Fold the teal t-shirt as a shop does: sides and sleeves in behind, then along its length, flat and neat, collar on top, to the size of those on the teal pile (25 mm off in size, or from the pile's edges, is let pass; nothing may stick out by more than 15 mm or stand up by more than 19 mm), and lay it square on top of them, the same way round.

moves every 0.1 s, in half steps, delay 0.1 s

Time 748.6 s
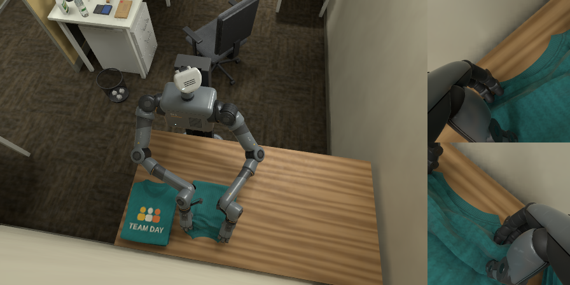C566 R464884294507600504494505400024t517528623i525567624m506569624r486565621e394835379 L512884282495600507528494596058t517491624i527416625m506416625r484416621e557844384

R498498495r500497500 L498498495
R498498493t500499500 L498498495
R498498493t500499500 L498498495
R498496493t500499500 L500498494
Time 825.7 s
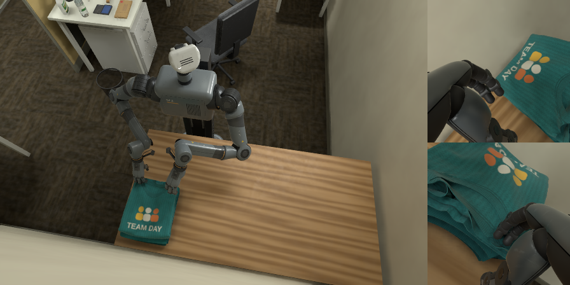C566 R395871361509599506487508401054t517512623i527582624m506582625r484582622e357814464 L447824334500600500544500590055t517489624i527418624m506418625r484418621e534820380

R502500511r500500499
R502500511498500499500
R502500511
R502500513
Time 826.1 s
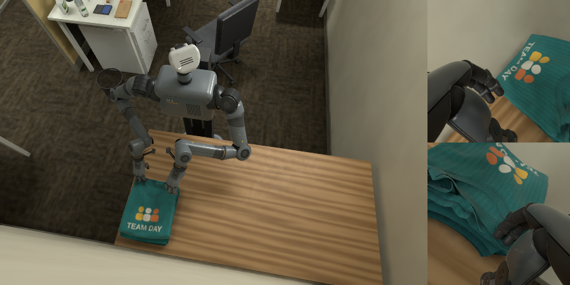C566 R395871363508600506486507401054t517512623i527582624m506582625r484582621e357814467 L447824334500600500544500590055t517489624i527418624m506418625r484418621e534820380

R500500511
R500500511497500501500
R502500511
R504498512
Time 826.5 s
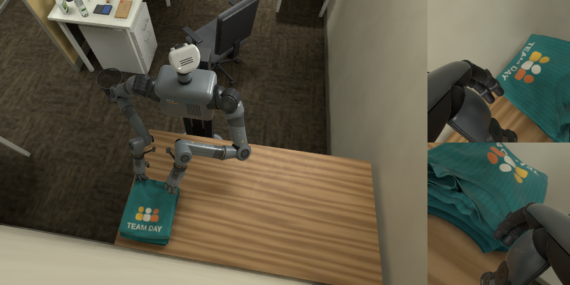C566 R395871366508600505486506401054t517512623i527582624m506582625r484582621e358813470 L447824334500600500544500590055t517489624i527418624m506418625r484418621e534820380

R503496510
R501496509
R501494504
R501490503
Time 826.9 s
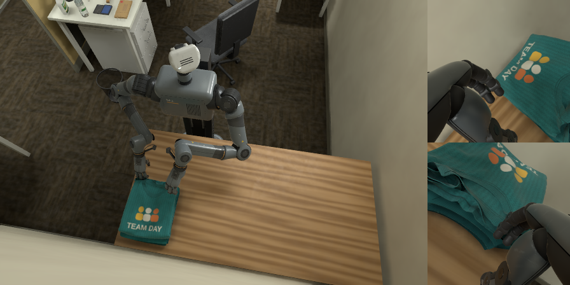C566 R396870368508600504486505401054t517512623i527582624m506582625r484582621e358812472 L447824334500600500544500590055t517489624i527418624m506418625r484418621e534820380

R501488503
R501490504
R499490504
R499488502e491492497
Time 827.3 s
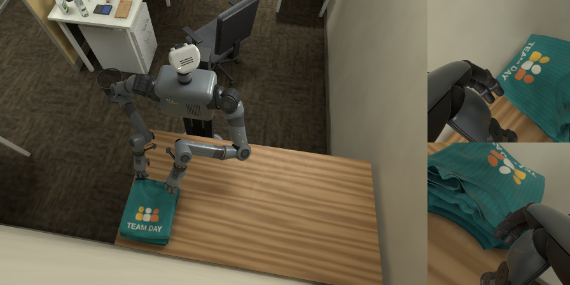C566 R396868369508600504486505401054t517512623i527582624m506582625r484582621e358811473 L447824334500600500544500590055t517489624i527418624m506418625r484418621e534820380

R500488500
R502490501
R501490503
R501488503
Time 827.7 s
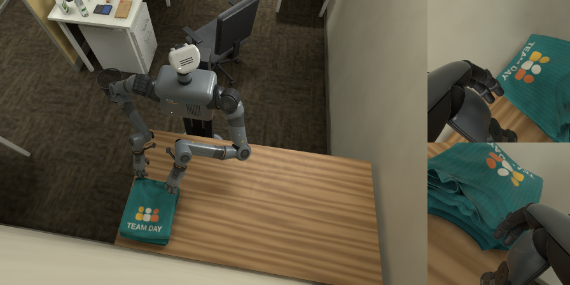C566 R396866369508600504486505401054t517512623i527582624m506582625r484582621e356810472 L447825334500600500544500590055t517489624i527418624m506418625r484418621e534820379

R500488500
R500488500
R500490500
R500494500
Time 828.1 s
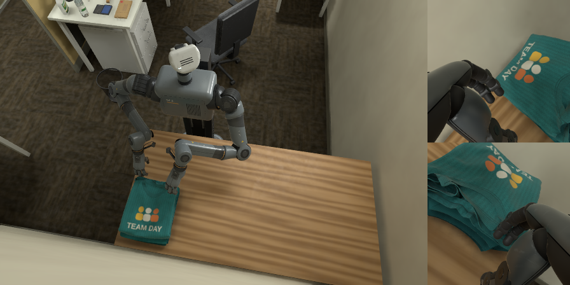C566 R396863369508600504486505401054t517512623i527582624m506582625r484582621e356809473 L447824334500600500544500590055t517489624i527418624m506418625r484418621e534820379

R500496500
hold
hold
R498500499
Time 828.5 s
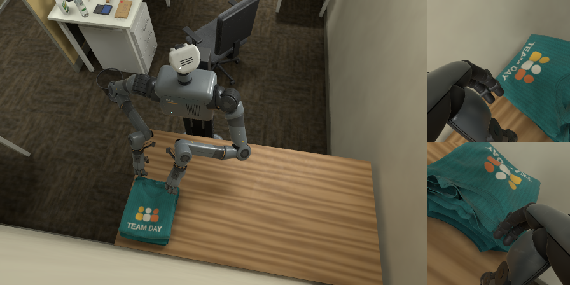C566 R396862369508600504486505401054t517512623i527582624m506582625r484582621e356809473 L447824334500600500544500590055t517489624i527418624m506418625r484418621e534820379

R496498499 L497504501
R493496495497500501500 L492508504500498500500
R484494492495498502500 L482516509502496501500
R475492487493496502500 L474524512504496501500
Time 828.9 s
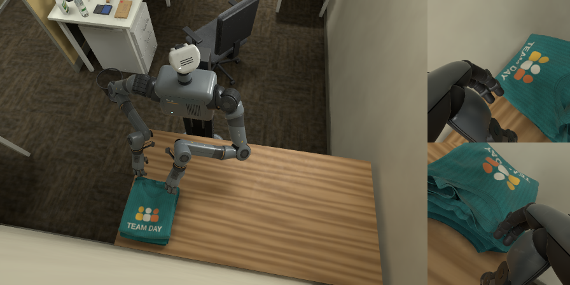C566 R395862368507600503487504401054t517512623i527582624m506582625r484582621e355809473 L446826335499600500543500590055t517489624i527418624m506418625r484418621e533821380

R467488484490496503500 L467532516504494501500
R464486481489494502500 L464538519504492501500
R462484480489494502500 L462542518504492501500
R461482480490492505500 L462544516504492501500
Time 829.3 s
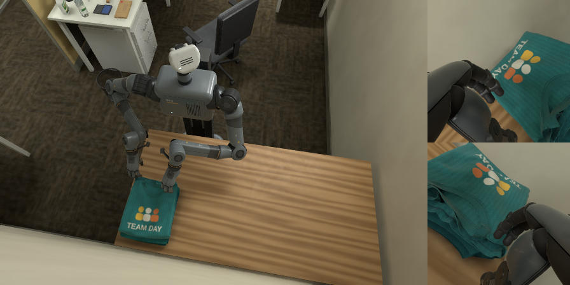C566 R388859364506600496491497400054t517512623i527582624m506582625r484582621e353805474 L438833338498600503538498592055t517489624i527418624m506418625r484418621e528823381

R463480478490492505500 L461544514504492501500
R464480477489492502500 L461544514504492501500
R464482477489490502500 L463544515504490501500
R463480478490488503500 L464544513504490501500
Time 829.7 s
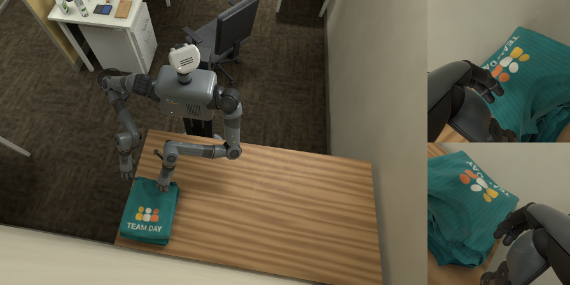C566 R380855359503599488497489401054t517512623i527582624m506582625r484582621e350800474 L430843341498600506532495595055t517489624i527418624m506418625r484418621e522825383

R465478479490486503500 L462544510504490501500
R466478477490486503500 L465544509504490501500e475502506
R471480479492486504500 L469540508504490501500e483494494
R476482483493488502500 L476534507504492501500e489490483
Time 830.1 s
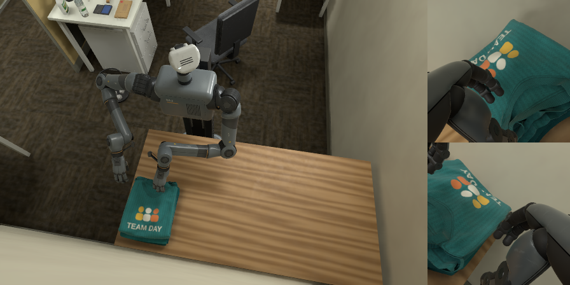C566 R372851354503598482508482402054t517512623i527582624m506582625r484582621e345792472 L422853344496600509525493597055t517489624i527418624m506418625r484418621e515827385

R485486488496492501500 L486524504502494501500e493492489
R492492493497496501500 L491514501e494498498
Le496500501
L499500502
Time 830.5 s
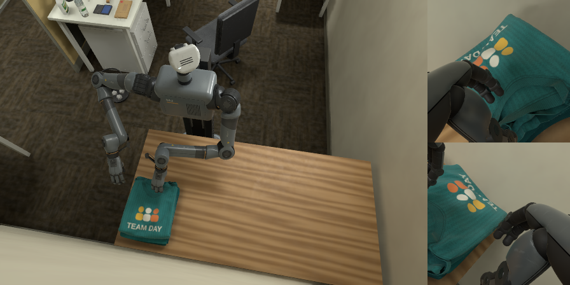C566 R369848352503598480514479403054t517512623i527582624m506582625r484582621e342787470 L419858344496599510521491597055t517489624i527418624m506418625r484418621e513825383

hold
R500500500
hold
L500502500
L500506500502498501500
L500510500
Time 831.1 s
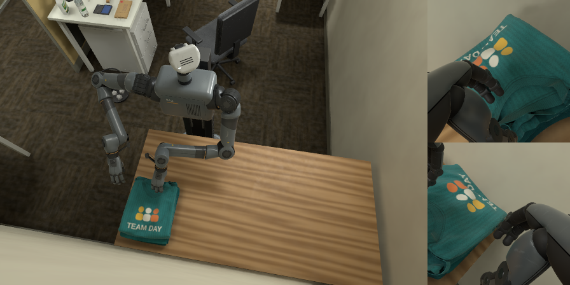C566 R369848352503598479513479403054t517512623i527582624m506582625r484582621e342787470 L419858344496599510521491597055t517489624i527418624m506418625r484418621e513825383

L500510500500500500500
L499512502
L501512503
L502510501
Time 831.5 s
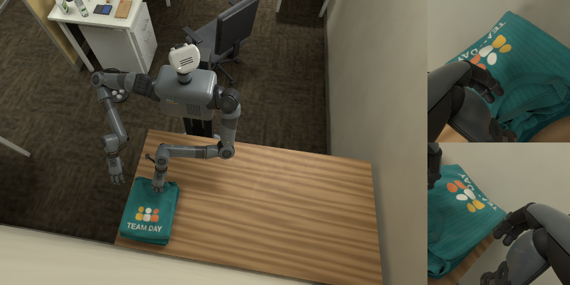C566 R369848352503598479513479403054t517512623i527582624m506582625r484582621e342787470 L419860345496599510521491597055t517489624i527418624m506418625r484418621e513826384

L500510500
L500512500
L499512502
L501510503
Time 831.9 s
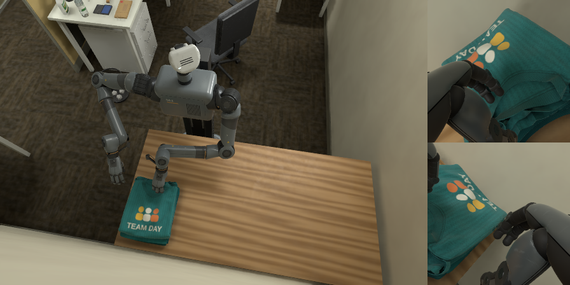C566 R369848352503598479513479403054t517512623i527582624m506582625r484582621e342787470 L419863345495599510521491597055t517489624i527418624m506418625r484418621e514826385

L501510503499500502500
L501510503
L501510504
L502508507
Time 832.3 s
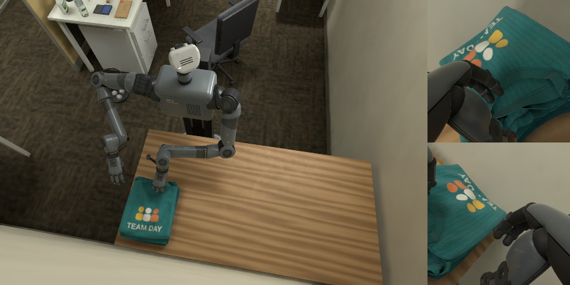C566 R369848352503598479513479403054t517512623i527582624m506582625r484582621e342787470 L419865345495599510521491597055t517489624i527418624m506418625r484418621e514827385

L501506509
L502504511
L502504511
L503504510
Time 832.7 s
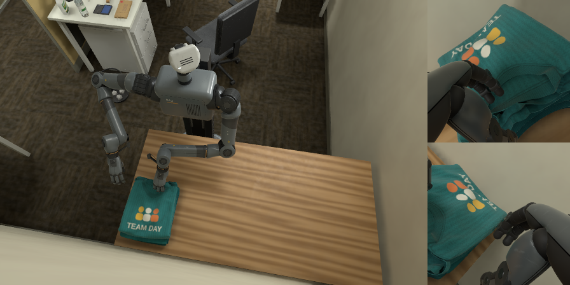C566 R369848352503598479513479403054t517512623i527582624m506582625r484582621e342787470 L419866347495599510521492597055t517489624i527418624m506418625r484418621e515827387

L503502510
L502502511
L502504511
L502504511
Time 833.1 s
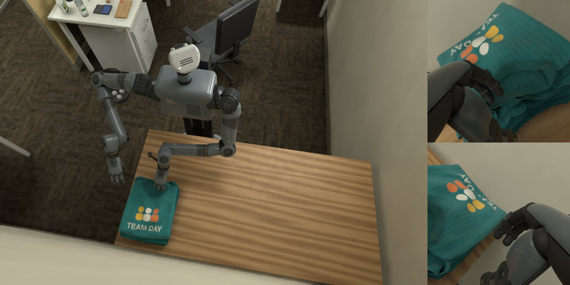C566 R369848352503598479513479403054t517512623i527582624m506582625r484582621e342787470 L420867350495599510521491597055t517489624i527418624m506418625r484418621e515828388

L502504511
L503502510
L503502510
L502504511e504500499
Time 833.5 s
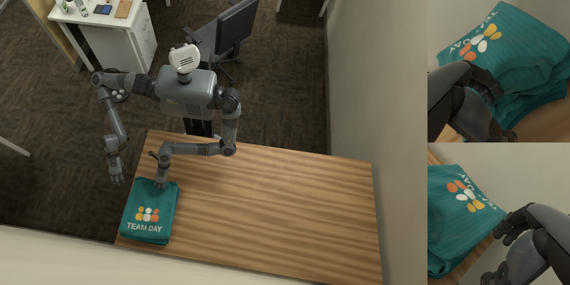C566 R369848352503598479513479403054t517512623i527582624m506582625r484582621e342787470 L420868352495599510521492597055t517489624i527418624m506418625r484418621e516829389

L502504511
L501502509
L500502511
L502502511
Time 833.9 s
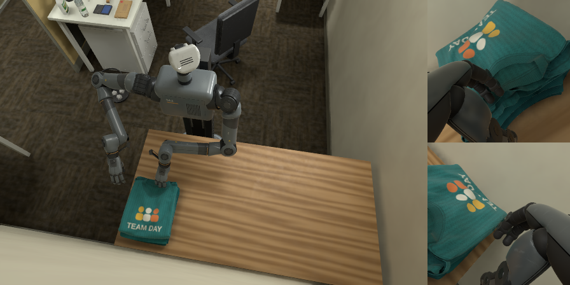C566 R369848352503598479513479403054t517512623i527582624m506582625r484582621e342787470 L421868354495599510521492597055t517489624i527418624m506418625r484418621e517829389

L502502511
L502502511
L502504511
L502504511499500502500
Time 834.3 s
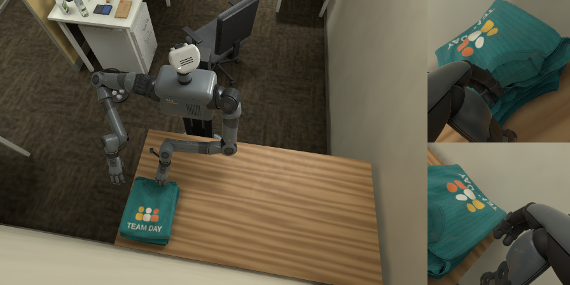C566 R369848352503598479513479403054t517512623i527582624m506582625r484582621e342787470 L421869357495599510521492597055t517489624i527418624m506418625r484418621e517830390

L502502511497500501500
L502500511
L502500511
L502502511
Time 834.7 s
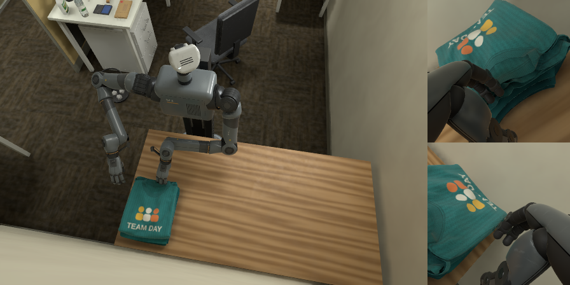C566 R369848352503598479513479403054t517512623i527582624m506582625r484582621e342787470 L421869359494599508521493598055t517489624i527418624m506418625r484418621e518830392

L502502511
L502500511497500501500
L502500511
L502500511
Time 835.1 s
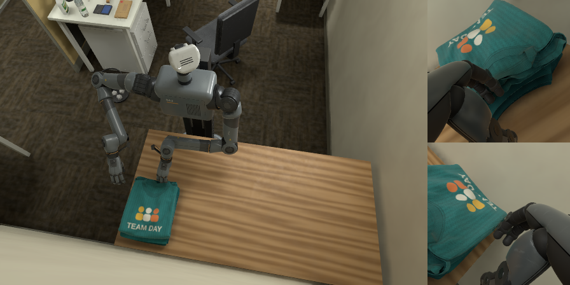C566 R369848352503598479513479403054t517512623i527582624m506582625r484582621e342787470 L422870362494600507521494598055t517489624i527418624m506418625r484418621e519831393

L502500511
L502500511
L502500511
L501496509
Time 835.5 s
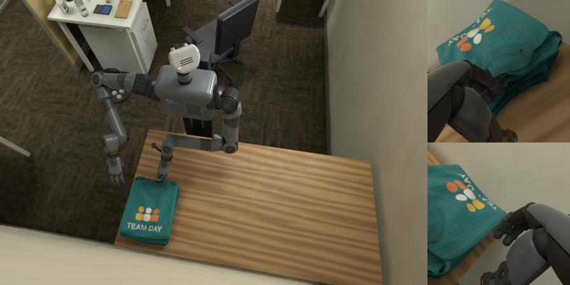C566 R369848352503598479513479403054t517512623i527582624m506582625r484582621e342787470 L422870364494600507521494598055t517489624i527418624m506418625r484418621e520831394

L502492505
L503490503
L503490503
L501488503
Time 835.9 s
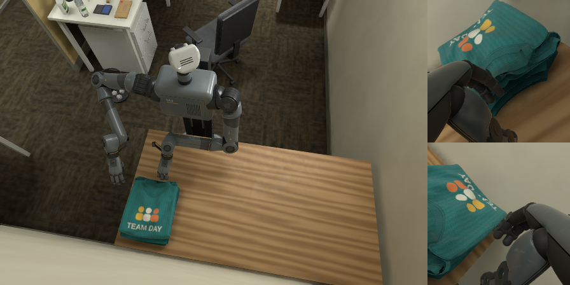C566 R369848352503598479513479403054t517512623i527582624m506582625r484582621e342787470 L423868365494600507521494598055t517489624i527418624m506418625r484418621e520832395

L502488501e499496491
L502488501
L502490501
L502488501
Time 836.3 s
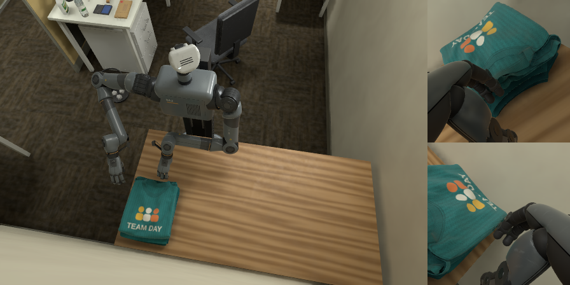C566 R369848352503598479513479403054t517512623i527582624m506582625r484582621e342787470 L423866366494600507521494598055t517489624i527418624m506418625r484418621e520831394

L502488501
L500488500
L501488498
L503488499
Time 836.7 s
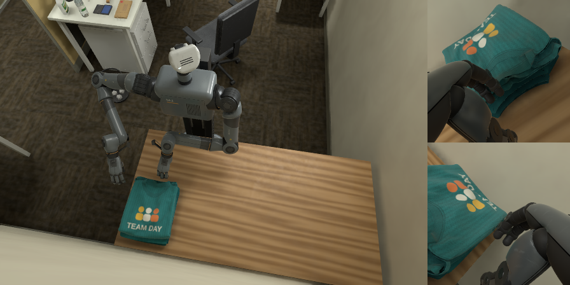C566 R369848352503598479513479403054t517512623i527582624m506582625r484582621e342787470 L423863366494600507521494598055t517489624i527418624m506418625r484418621e520831393

L502490501
L502494501
L500496500
hold
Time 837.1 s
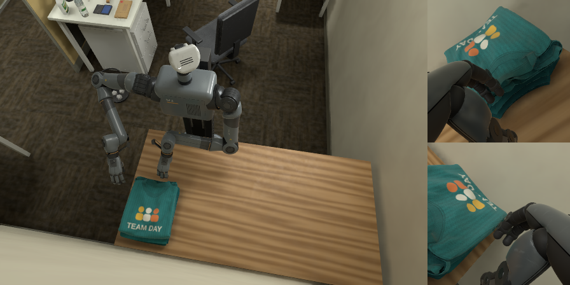C566 R369848352503598479513479403054t517512623i527582624m506582625r484582621e342787470 L424861366494600507521494598055t517489624i527418624m506418625r484418621e520831393

hold
R502502501 L503498497
R506504502503502499500 L506496494
R512508502507504498500 L511494487501502498500
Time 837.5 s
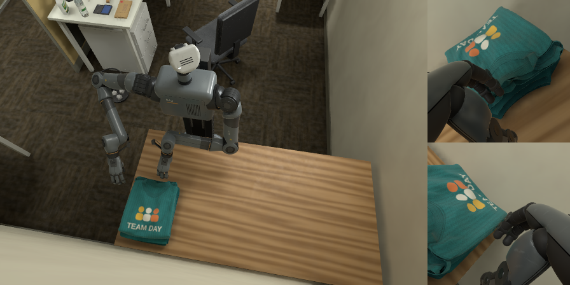C566 R369849352503598480513480403054t517512623i527582624m506582625r484582621e342787470 L424861365494600507521494598055t517489624i527418624m506418625r484418621e520831393

R521512501509508499500 L514494479501504498500
R525518500511508500500 L518492473503504499500
R530518500513508500500 L521492469503504499500
R530518498513510498500 L520496469503504499500
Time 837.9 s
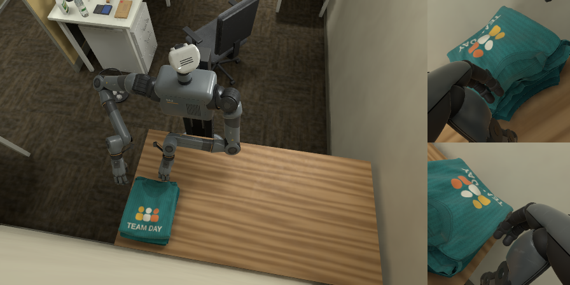C566 R373852353503599487508487401054t517512623i527582624m506582625r484582621e343791468 L427859360495599509523493597055t517489624i527418624m506418625r484418621e522830392

R530518498511510498500 L518498468
R530520498513508498500 L518498468500504500500
R533520497514508496500 L516500467
R533520497514508496500 L515504465500502500500e516488484
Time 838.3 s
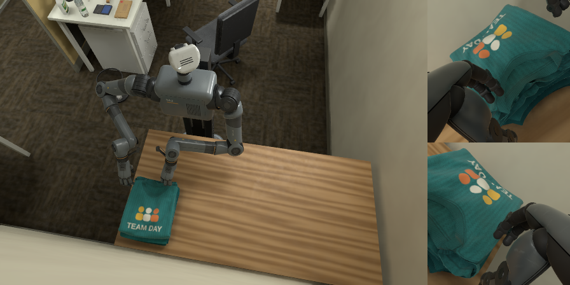C566 R380856353503600496501496400054t517512623i527582624m506582625r484582621e345798463 L431859354496599510526492596055t517489624i527418624m506418625r484418621e526828390

R533520497512506496500 L514508467500502500500
R529518495512506496500 L513508469
R525516496510506495500 L509508475
R518510496508504496500 L504506482
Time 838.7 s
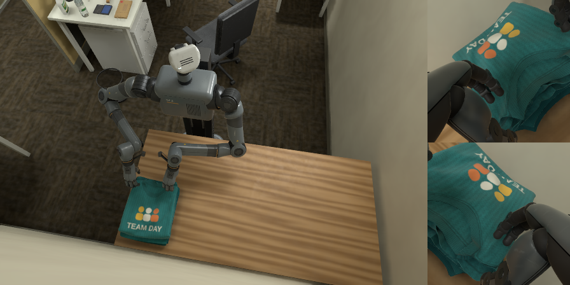C566 R387860352507600506495506400054t517512623i527582624m506582625r484582621e346804456 L434860346496599510527492596055t517489624i527418624m506418625r484418621e529826387

R511506498 L504504489
hold
R502500501
hold
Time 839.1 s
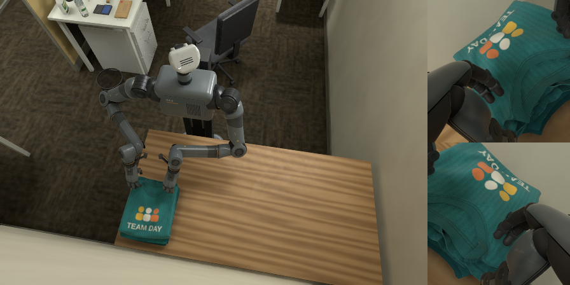C566 R389861352508599508494508401054t517512623i527582624m506582625r484582621e348806454 L435861344496599510527492596055t517489624i527418624m506418625r484418621e530826387

L500500500
hold
R500504500 L500504500
R499506502 L501506503
R499510504e498496499 L501508504
R499510504 L501510503
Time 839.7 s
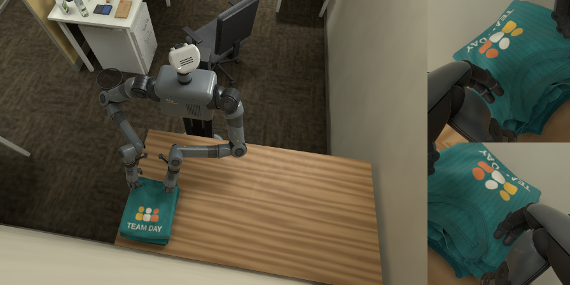C566 R389862352508599508494508401054t517512623i527582624m506582625r484582621e348806454 L435862344496599510527492596055t517489624i527418624m506418625r484418621e530826387

R501510503 L501510503500502500500
R501512503 L501510503
R499512502 L501510503
R499510504502500501500 L501510503
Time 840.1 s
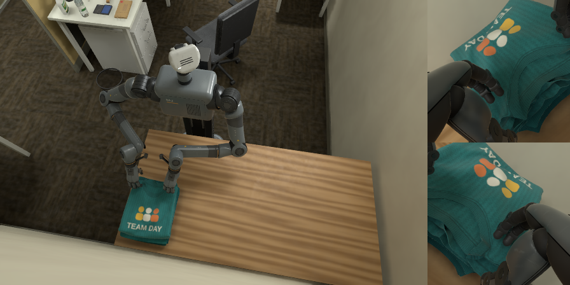C566 R389865352508599508494508401054t517512623i527582624m506582625r484582621e348806454 L435864345496599510528492596055t517489624i527418624m506418625r484418621e531826388

R501510504 L501510503
R501510503 L501510503
R499512502 L501510503
R499512504 L501512503
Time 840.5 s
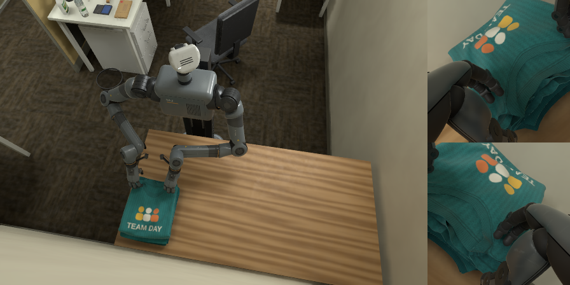C566 R389867353507599509494509401054t517512623i527582624m506582625r484582621e348807455 L435866346496599510528492596055t517489624i527418624m506418625r484418621e531827388

R499510504 L501510503
R499508502500502500500 L501508503502500501500
R499506502 L501506503
hold
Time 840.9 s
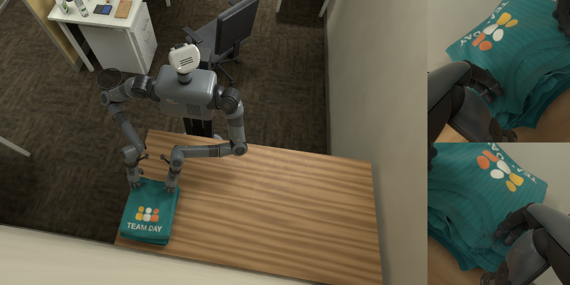C566 R389869354508599509494509401054t517512623i527582624m506582625r484582621e349808455 L435868346496599510528491596055t517489624i527418624m506418625r484418621e531827389

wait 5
L500500500
R502502501 L500502500
hold
L499502502
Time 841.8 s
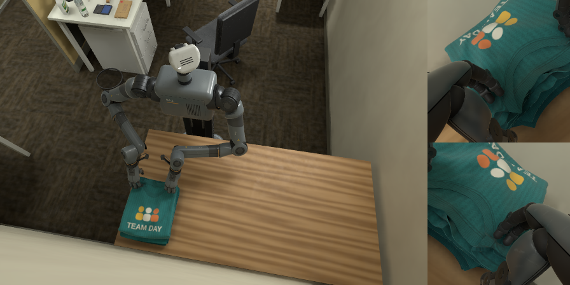C566 R389870354508599509493509401054t517512623i527582624m506582625r484582621e349808456 L436869346496599511528491596055t517489624i527418624m506418625r484418621e531827389

L499502502
L500502500
L500502500
R500502500 L500502500
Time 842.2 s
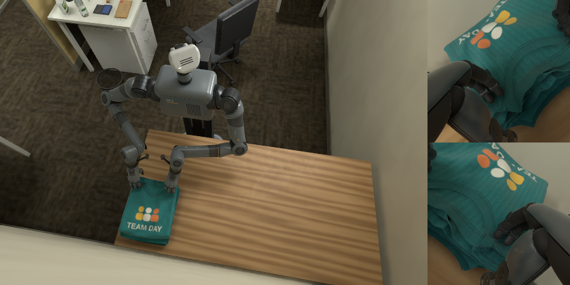C566 R389870354508599509493509401054t517512623i527582624m506582625r484582621e349808456 L435869346496599511528491596055t517489624i527418624m506418625r484418621e531827390

L500502500
R500500500 L500502500
hold
hold
Rr500501500
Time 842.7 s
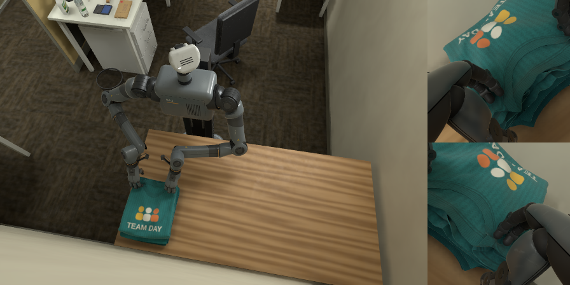C566 R389870354508599509493509401054t517512623i527582624m506582625r484583621e349808456 L435870346496599511528491596055t517489624i527418624m506418625r484418621e531827390

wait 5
L500502500
R500502500
L500502500
L500502500
L500504500
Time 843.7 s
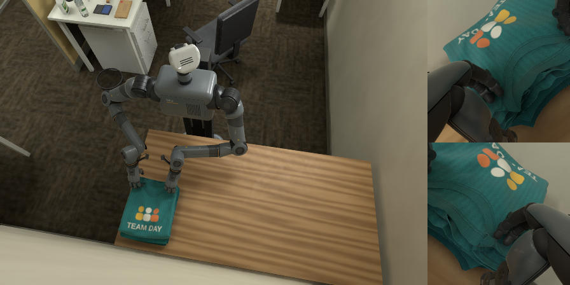C566 R389870354507599509493509401054t517512623i527582624m506582625r484583621e349808456 L435870346496599511528491596055t517489624i527418624m506418625r484418621e531827390

Rr500500501
R500502500 L499502502
Rr500499500 L499502502
hold
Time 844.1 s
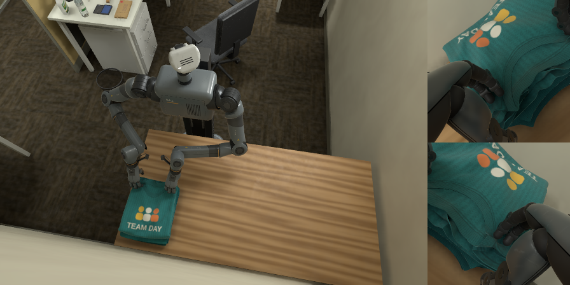C566 R389870354507599509493509401054t517512623i527582624m506582625r484582621e349808456 L435871346496599510528491596055t517489624i527418624m506418625r484418621e531827390

L500504500
hold
R501502503 L501502503
R501502504 L501502504i500501501
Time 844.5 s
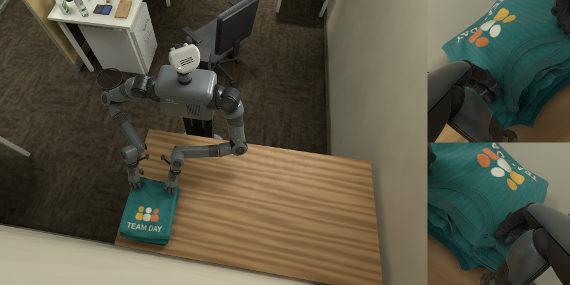C566 R389870354507599508493509401054t517512623i527582624m506582625r484582621e349808456 L435871346496599510528491596055t517489624i527418624m506418625r484418621e531828390

R500500506 L502502507
R499500508 L504502508
R501502509 L504502508i500501500m500501500
R502502507 L502502507
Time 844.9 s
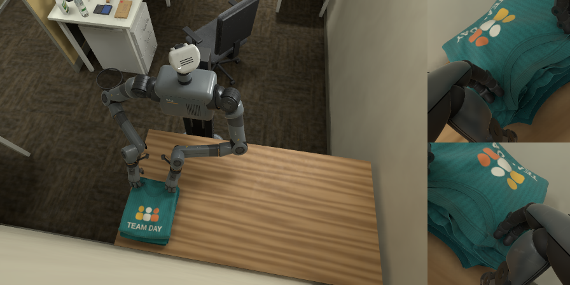C566 R389870355507599508493509401054t517512623i527582624m506582625r484582621e349808457 L436871348496599510528491596055t517489624i527418625m506417625r484418621e532828391

R502500507r500501500 L502502507
R499500508 L504502508
R499500508 L504502508i500501499
R502500507r500499500 L501502509
